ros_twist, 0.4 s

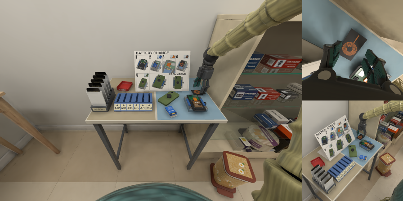R 746 -447 56, 0 1 -100, -99 -16 0, 69. Base. Camera 136 -11 467, 77 -10 -63, -12 -99 0

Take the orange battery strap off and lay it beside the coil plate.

twist: {linear: {x: -0.110, y: 0.084, z: 0.037}, angular: {x: 0.04, y: 0.02, z: 1.26}}
gripper: {position: 0.069}
cmd_vel: {linear: {x: 0.000, y: 0.000}, angular: {z: 0.000}}
